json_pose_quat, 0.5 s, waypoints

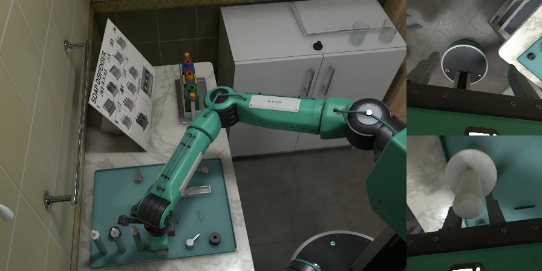R 635 -405 45, 1 0 -100, -46 -89 0, 35. L 578 -17 360, 0 0 -100, 0 -100 0, 110. Base. Camera 793 47 1175, -34 -50 -79, -83 56 0
{"right": {"position": [0.635, -0.405, 0.045], "rotation": [0.001, -0.972, 0.237, -0.004], "gripper": 0.035}, "left": {"position": [0.578, -0.017, 0.360], "rotation": [0.001, -1.000, -0.001, 0.001], "gripper": 0.110}, "base": [0.000, 0.000, 0.000]}

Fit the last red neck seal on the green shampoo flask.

{"right": {"position": [0.636, -0.406, 0.018], "rotation": [0.001, -0.971, 0.237, -0.005], "gripper": 0.036}, "left": {"rotation": [0.001, -1.000, -0.001, 0.000]}}
